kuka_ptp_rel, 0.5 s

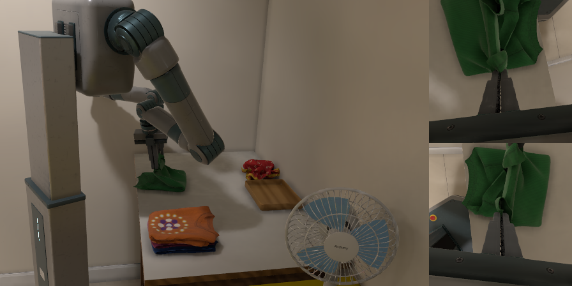R joints 32 10 -89 117 20 -100 44, 321 77 893, 20 10 -97, 77 -63 9, 3. L joints 31 42 -68 120 41 -86 -60, 417 184 892, 7 -6 -100, -78 62 -9, 4. Torso joints 938. Base. Camera -534 -1301 1539, 62 72 -32, 77 -63 5

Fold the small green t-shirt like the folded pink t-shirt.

R: PTP_REL {A1 -2.65, A2 -0.24, A3 -0.77, A4 -4.99, A5 -0.83, A6 6.20, A7 -1.10}
R: GRIP(5.4)
L: PTP_REL {A1 -2.24, A2 0.06, A3 -1.73, A4 -3.70, A5 -1.57, A6 2.54, A7 -1.29}
L: GRIP(0.0)
